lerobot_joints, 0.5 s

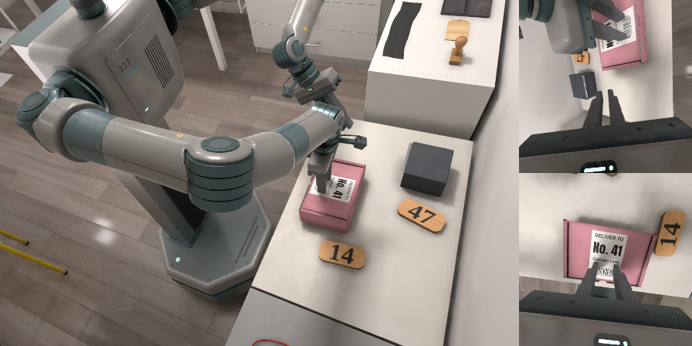R joints 96 8 -120 93 -84 61 81, 568 17 77, -3 -1 -100, 1 -100 1, 35. L joints 92 45 -115 134 34 -72 12, 582 175 157, 61 -10 -78, -79 1 -62, 13. Torso joints 777. Base. Camera 754 -502 930, -36 47 -81, 90 39 -17
{"right_j1.pos": 95.9, "right_j2.pos": 7.9, "right_j3.pos": -119.9, "right_j4.pos": 93.0, "right_j5.pos": -83.6, "right_j6.pos": 61.3, "right_j7.pos": 81.2, "right_grip.pos": 27, "left_j1.pos": 92.3, "left_j2.pos": 44.5, "left_j3.pos": -114.6, "left_j4.pos": 134.1, "left_j5.pos": 34.2, "left_j6.pos": -71.8, "left_j7.pos": 12.0, "left_grip.pos": 10, "t1.pos": 776.8, "forward.pos": 0.0, "left.pos": 0.0, "turn_left.pos": 0.0}

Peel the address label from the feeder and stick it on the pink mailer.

{"right_j1.pos": 98.0, "right_j2.pos": 6.9, "right_j3.pos": -123.5, "right_j4.pos": 98.6, "right_j5.pos": -92.7, "right_j6.pos": 57.2, "right_j7.pos": 91.4, "right_grip.pos": 27, "left_j1.pos": 99.7, "left_j2.pos": 44.5, "left_j3.pos": -114.2, "left_j4.pos": 127.3, "left_j5.pos": 52.8, "left_j6.pos": -70.6, "left_j7.pos": 3.0, "left_grip.pos": 10, "t1.pos": 777.4, "forward.pos": 0.0, "left.pos": 0.1, "turn_left.pos": 0.0}
